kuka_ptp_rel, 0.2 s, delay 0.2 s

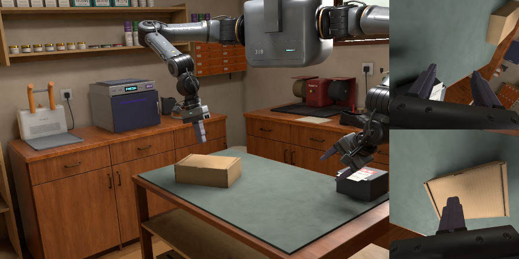R joints 97 47 -123 122 -51 -5 -27, 376 -168 1009, 0 24 -97, 11 -97 -24, 0. L joints 85 65 -125 92 -46 44 -78, 350 311 967, -29 -69 -67, -15 -66 74, 65. Torso joints 719. Base. Camera 1437 672 1359, -75 -62 -22, -62 78 -7

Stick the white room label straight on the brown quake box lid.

R: PTP_REL {A1 0.98, A2 -3.45, A3 -0.33, A4 5.54, A5 -4.22, A6 -3.36, A7 6.72}
L: PTP_REL {A1 -2.04, A2 -7.23, A3 -9.77, A4 -13.21, A5 -5.79, A6 16.55, A7 -17.19}
